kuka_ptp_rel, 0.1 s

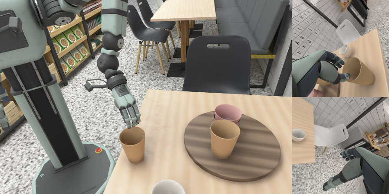R joints 133 -3 60 81 61 -10 -5, 562 27 1108, 0 0 -100, 100 0 0, 81, tips 13 -10 103, 18 89 104, 3 90 105, -11 90 102. L joints 128 37 2 126 -8 47 -42, 483 277 894, 23 1 -97, -97 -1 -23, 26, tips 13 -20 105, 18 -58 105, 3 -59 105, -10 -59 102. Torso joints 757. Camera 946 146 1313, -75 33 -57, 46 88 -10

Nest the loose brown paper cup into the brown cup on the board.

L: PTP_REL {A1 -1.18, A2 -0.18, A3 0.47, A4 0.20, A5 -1.02, A6 1.42, A7 -1.06}
L: GRIP(25.9)
